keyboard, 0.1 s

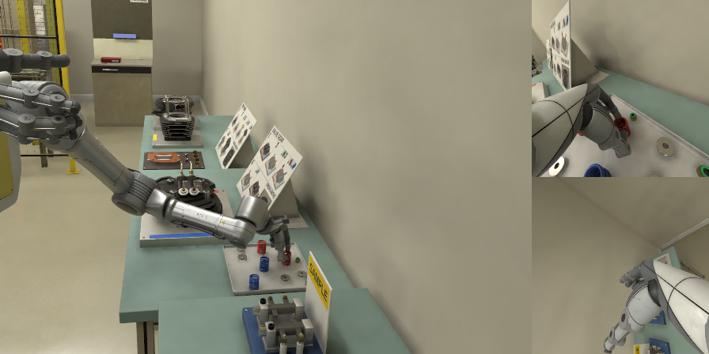R -237 117 611, 91 5 41, 36 40 -84, 104, tips 9 -10 133, 25 112 135, 7 113 135, -11 113 131. L 101 757 1373, 34 94 -6, -24 3 -97, 12, tips 16 -31 122, 18 -71 124, 7 -47 72, -11 -44 65. Base. Camera 790, 2 35 94, 100 -5 0

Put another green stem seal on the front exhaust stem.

L> a3 r10 s1 x12 middle 0 0 -1 ring 0 -1 -1
